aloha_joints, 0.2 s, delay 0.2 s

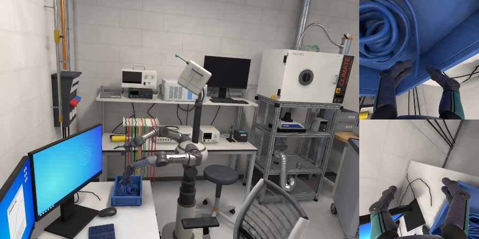R joints 122 -16 30 47 104 50 47, 547 -31 1030, 79 -25 -56, -61 -40 -69, 70, tips 0 -41 96, 8 40 97, -8 40 97. L joints 96 6 39 45 -46 -38 -121, 517 95 819, 37 -18 -91, 78 59 20, 21, tips 0 16 95, 8 -16 96, -8 -16 96. Torso joints 277. Camera 500 1701 1756, -21 -94 -26, -98 20 8
[1.677, 0.105, 0.683, 0.789, -0.797, -0.663, -2.109, 0.25, 0.000, 0.016, 0.095, 0.008, -0.016, 0.096, -0.008, -0.016, 0.096, 2.123, -0.282, 0.526, 0.827, 1.811, 0.878, 0.817, 0.84, 0.000, -0.041, 0.096, 0.008, 0.040, 0.097, -0.008, 0.040, 0.097, 0.277]

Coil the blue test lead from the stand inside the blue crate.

[1.505, -0.008, 0.725, 0.474, -0.778, -0.731, -2.233, 0.27, 0.000, 0.017, 0.097, 0.008, -0.016, 0.097, -0.008, -0.017, 0.097, 2.123, -0.282, 0.526, 0.827, 1.811, 0.878, 0.817, 0.84, 0.000, -0.041, 0.096, 0.008, 0.040, 0.097, -0.008, 0.040, 0.097, 0.277]
